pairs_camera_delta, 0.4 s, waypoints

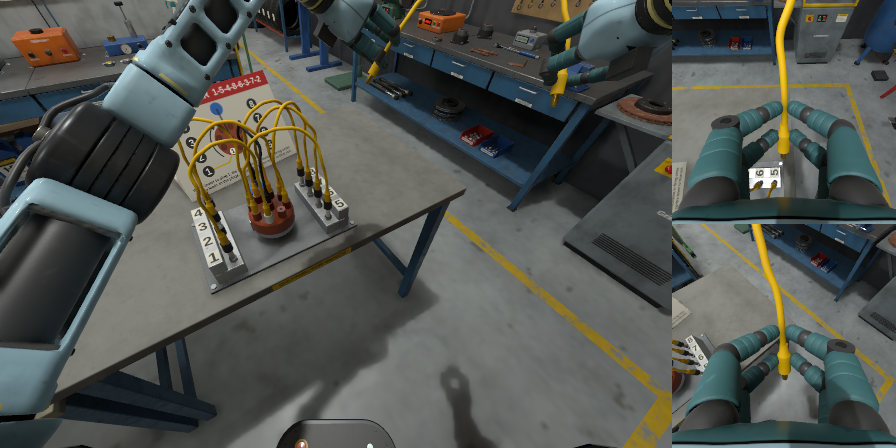R 330 -227 371, 15 -16 98, 98 15 -13, 4, tips 18 -12 130, 19 9 129, -19 13 131, -19 -13 131. L 81 -298 441, 70 10 71, 48 66 -57, 3, tips 19 10 129, 19 -9 129, -19 -12 130, -19 13 130. Base. Head 0 49. Camera 592, 0 -66 -75

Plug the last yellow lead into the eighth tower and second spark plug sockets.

R: position x=-157 y=+19 z=+15 rotation rx=+5.8 ry=-16.5 rz=-18.8 grip=-4 thumb thumb_x=+0 thumb_y=+16 thumb_z=-8 index index_x=+0 index_y=-23 index_z=-13 middle middle_x=+0 middle_y=-25 middle_z=-13 ring ring_x=+0 ring_y=+26 ring_z=-14 | L: position x=-111 y=+18 z=-25 rotation rx=+6.3 ry=+13.8 rz=-4.1 grip=-3 thumb thumb_x=+0 thumb_y=-20 thumb_z=-11 index index_x=+0 index_y=+29 index_z=-19 middle middle_x=+0 middle_y=+34 middle_z=-22 ring ring_x=+0 ring_y=-34 ring_z=-22 | base forward=+0 left=+0 turn_left=+0.0
